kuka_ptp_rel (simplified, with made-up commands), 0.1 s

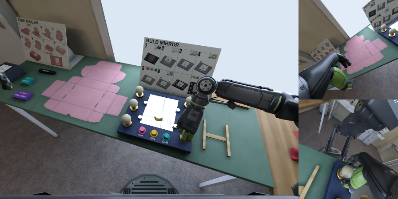R joints 71 49 -88 106 112 -84 -96, 322 -168 91, -1 0 -100, -86 51 0, 47, tips 15 16 124, 24 77 125, 6 80 126, -10 40 66, -22 39 59. L joints 86 105 -68 110 100 -69 -4, 360 485 309, 1 -1 -100, -98 19 -1, 45, tips 15 -16 125, 24 -77 125, 6 -77 125, -10 -40 66, -22 -39 59. Torso joints 430. Base. Head 0 52. Camera 96 2 612, 62 0 -78, 0 -100 0

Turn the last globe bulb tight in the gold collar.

R: PTP_REL {A1 -0.08, A2 0.14, A3 0.02, A4 0.30, A5 -0.07, A6 0.09, A7 0.13}
R: GRIP(45.9)
L: GRIP(44.9)
